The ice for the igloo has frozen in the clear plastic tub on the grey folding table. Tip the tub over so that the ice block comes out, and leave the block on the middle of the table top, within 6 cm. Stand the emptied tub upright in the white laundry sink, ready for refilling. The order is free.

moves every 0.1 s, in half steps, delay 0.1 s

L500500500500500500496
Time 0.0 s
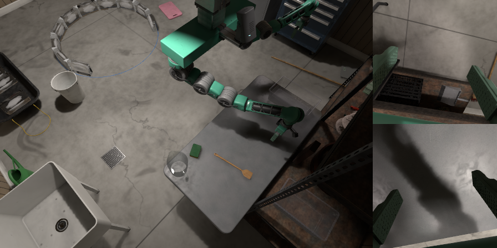C562 R636816398500600500428500430104e554771440 L716811622500600500571500570104e632769585

R491500497 L494502481
R477500492500502500500 L486506450500500500491
R462502487500506500500 L474512418
R454500486500508500500 L468516399501500498491
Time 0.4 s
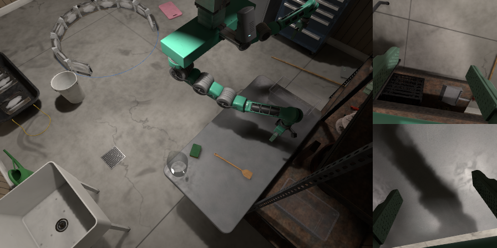C562 R633816396500600500427500431104e551776440 L714812613500600500571500570095e628774581

R452500487500506500500 L466516392
R450500486500506500500 L465516390503500499495
R450500486500506500500 L466514388
R450500486500508500500 L466514388500500500494
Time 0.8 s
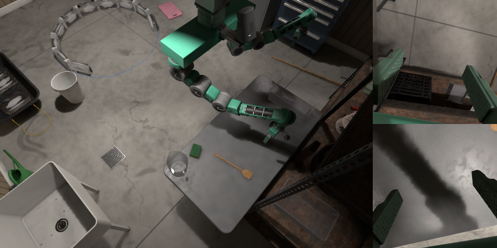C562 R622816394501600500424500435104e546785439 L707815591502600502571497570086e619783570

R451500489500506500500 L466514388500498500500
R451502489501506503500 L465516390500498500494
R450502491501506503500 L466516388502500501500
R450500491500506500500 L465516390502500501494
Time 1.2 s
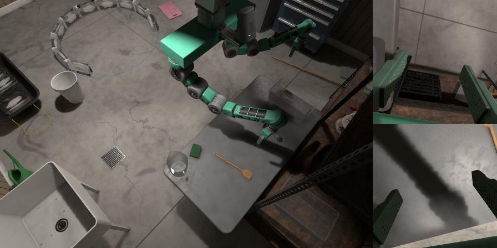C562 R612816391500600500421500438104e539789439 L700818568503600503571496570076e611789561

R451500495500506500500 L465514390501500498500
R451500493500508500500 L465514390501500498494
R451500493499508502500 L467516391
R453498496500506500500 L468514389500500500495
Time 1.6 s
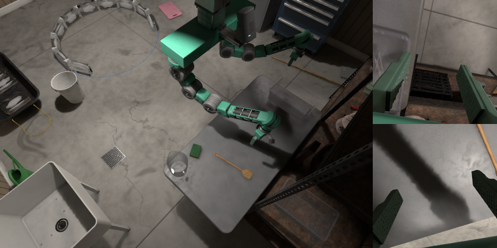C562 R602816390500600500418500442104e532790441 L693821546504600504571495570065e604794554

R453498496500506500500 L466514388500500500500
R450500497500506500500 L465514390501500498494
R452500498500506500500 L467516391
R454500498502506501500 L466514392500500500494
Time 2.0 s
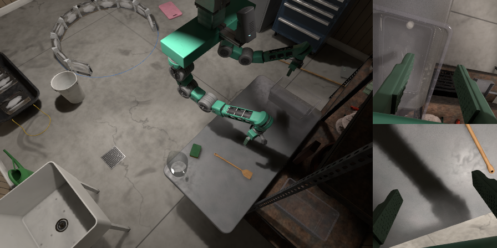C562 R592816389501600500416500446104e524790444 L687824523505600505571493570055e601798547

R453502500501508503500 L465514390500500500500
R453500500499508502500 L466512388501500498494
R453500502500506500500 L465516390
R454500503500506500500 L467514391501500498496
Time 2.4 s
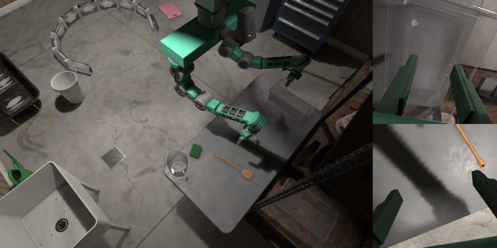C562 R583816389500600500413500450104e517789447 L680827500505600506571492570045e601800540

R459500502500506500500 L469512397
R466500501 L472510411
R478500501502504501500 L481508440500500500500
R489500500 L491504471
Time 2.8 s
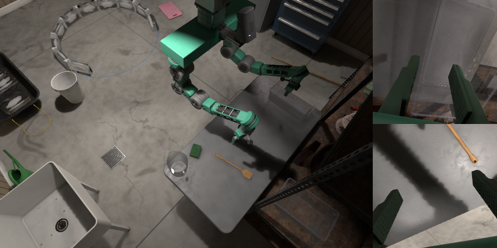C562 R576816389501600500412500453104e513790449 L675829483506600506570491570042e601800534

R499500502
hold
hold
L517530487e508502494
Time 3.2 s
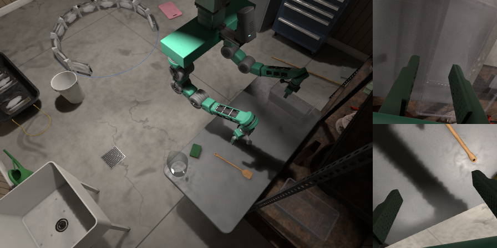C562 R575816389500600500411500454104e512789450 L674829482506600506570491570042e602800532

L535560474
L537582473
L528582482
L515580495
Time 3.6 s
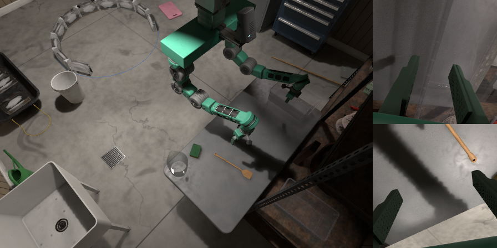C562 R575816389500600500411500454104e512789450 L680843477505600507570492570042e605803530

L508568501499502497460
L504540501499502497460
L502516501500500500460
hold
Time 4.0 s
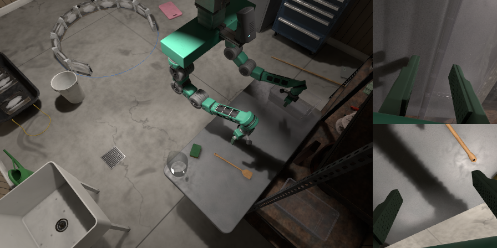C562 R575816389500600500411500454104e512789450 L681852477506600506571491570042e604806531

L500500500500500500500
L500500500500500500460
hold
L500500500
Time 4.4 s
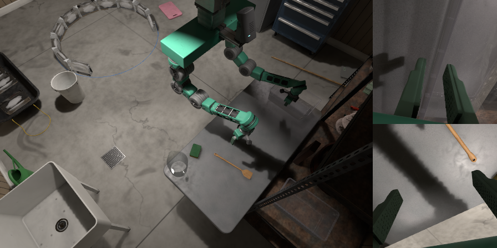C562 R575816389500600500411500454104e512789450 L681852477506600506571491570016e605806530

hold
hold
hold
hold
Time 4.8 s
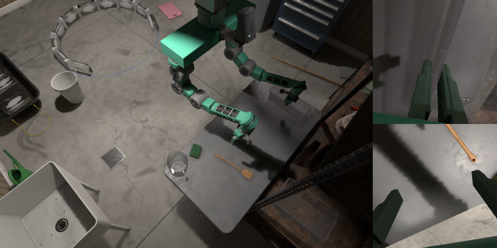C562 R575816389500600500411500454104e512789450 L681853477506600506571491570010e604806530

L499498502
L492496493500502500500
L478496479500504500500
L457494461498508499500
L438494442498510499500
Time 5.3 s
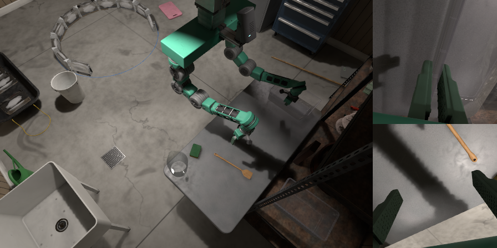C562 R576816390500600501411500454104e512789450 L679853476506600507572491569010e603807530

L426494427497512501500
L418494420497514501500
L414494419497514501500
L409494421497516501500
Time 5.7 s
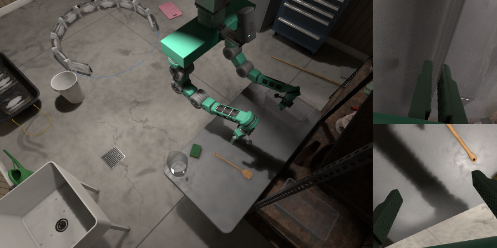C562 R575816390500600500411500454104e512789450 L665853463507600506577490563010e597808526

L411494423497516501500
L408494425497516501500
L405494428497516501500
L401494431497518501500
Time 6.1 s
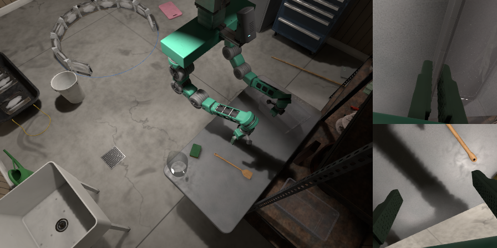C562 R576816390500600500411500454104e512789450 L648853449508600506583490556010e592808522

L400494435497518501500
L399494438497520501500
L395494448497522501500
L390494457499526502500
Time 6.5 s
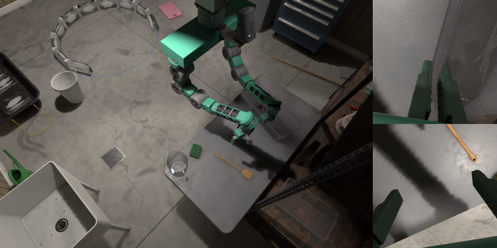C562 R575816390500600500411500454104e512789450 L630853437508600505589490545010e586808518

L386494474499534502500
L389494495499542502500
L404494530499554502500
L427494561499566502500e468522578
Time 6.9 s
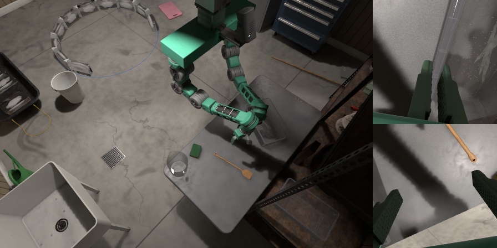C562 R575816389500600500411500454104e512789450 L608853434509600502597490521010e578811523

L463496587499576502500
L501496598499582502500
L535496598500584500500
L554496592500584500500
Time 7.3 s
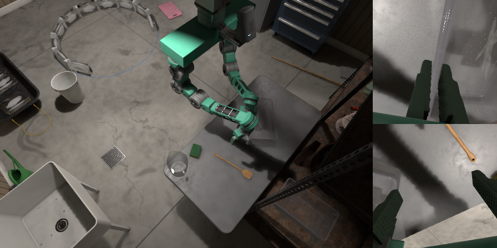C562 R575816389500600501411500454104e512789450 L602852451508600498596491472013e573815543

L562496575500578500500
L563498556500568500500
L552498538500554500500
L538498524500540500500
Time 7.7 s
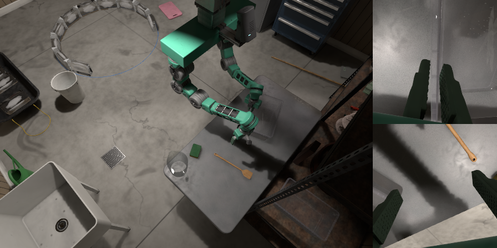C562 R575816389500600500411500454104e512789450 L614852465506600494571491430016e572815552

L519498513500524500500
L507498505
hold
R500500500
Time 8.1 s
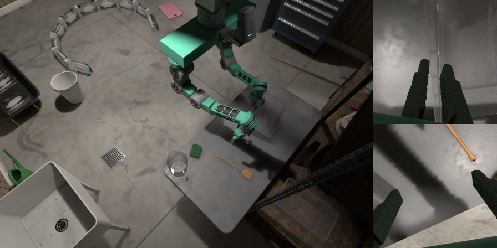C562 R575816389500600500411500454104e512789450 L617852468506600493562491422017e572815553

hold
L500498500502504501513
hold
hold
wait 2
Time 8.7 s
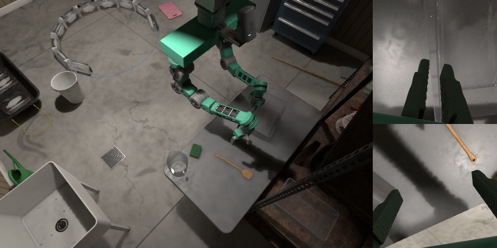C562 R575816389500600500411500454104e512789450 L617852468506600493562491422018e572814553

hold
L499502502500502500500
hold
R490502481492496504500 L499490502500500500508
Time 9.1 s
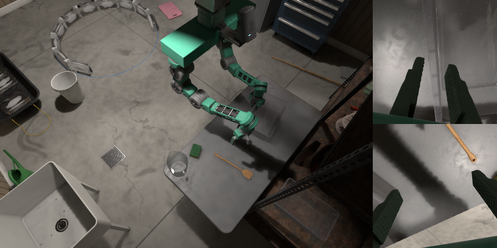C562 R575816389500600500411500454104e512789450 L617852468505600493561491421030e572814553

R473506446479488512500 L499468502
R449504399460478524500 L497448501500500500505
R428494356443470535500 L497436501
R419476333432464542500 L545438505499498485503
